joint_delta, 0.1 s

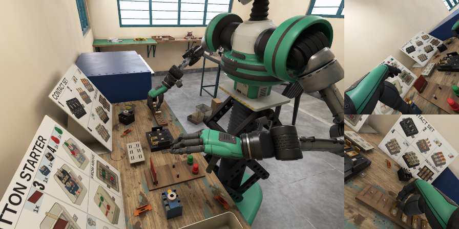R joints 12 60 -39 133 12 -70 63, 401 -193 45, 7 0 -100, 100 -2 7, 0, tips 15 41 124, 23 54 125, 7 53 125, -10 41 59, -21 40 53. L joints -23 38 30 124 91 -49 -46, 424 303 157, 45 -31 -84, -68 49 -54, 96, tips 15 12 123, 21 -106 124, 4 -106 125, -13 -107 122, -28 -104 102. Torso joints 282. Base. Camera 607 627 504, -30 -81 -50, -94 33 2

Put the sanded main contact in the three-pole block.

R515466497516464483508500t502516494i499493497m499492496r500501499l500501499 L500500500499501500499500 B500500500
